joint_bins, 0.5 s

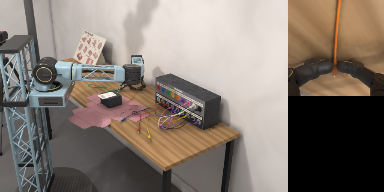R joints 0 94 82 91 -93 66 -81, 575 577 5, -3 27 -96, -99 11 6, 5, tips 0 -17 157, 30 126 156, 0 11 160, -30 122 159. Torso joints 545. Base. Camera 611 -1929 1112, 1 91 -42, 100 -1 0

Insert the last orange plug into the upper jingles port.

128 125 130 130 131 130 129 0 128 129 128 128 125 130 128 128 128 128 125 131 126 128 128 128
